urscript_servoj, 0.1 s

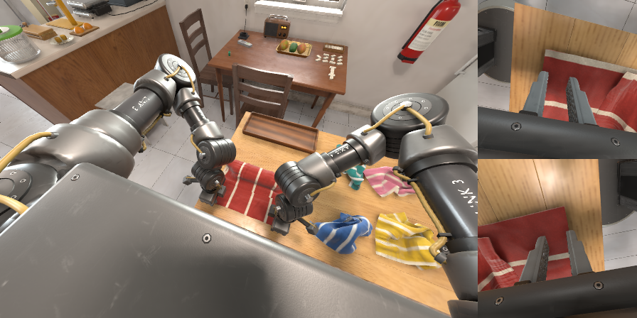R joints 87 -6 -125 127 -63 -22 128, 282 -60 874, 0 0 -100, -100 0 0, 25. L joints 84 17 -127 139 -67 -33 117, 282 190 872, 0 0 -100, 100 0 0, 25. Torso joints 814. Base. Camera 115 26 1496, 50 20 -84, 37 -93 0
servoj([1.5230, -0.1049, -2.1793, 2.2208, -1.0980, -0.3911, 2.2410]) # right
rq_move(198) # right
servoj([1.4623, 0.3052, -2.2233, 2.4234, -1.1655, -0.5757, 2.0353]) # left
rq_move(197) # left
set_torso([0.814])
set_base([0.000, 0.000, 0.0000])

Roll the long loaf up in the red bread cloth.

servoj([1.4966, -0.1017, -2.1957, 2.1979, -1.0915, -0.4112, 2.2175]) # right
servoj([1.4416, 0.3041, -2.2391, 2.3967, -1.1463, -0.5948, 2.0081]) # left
set_base([0.000, 0.000, 0.0002])
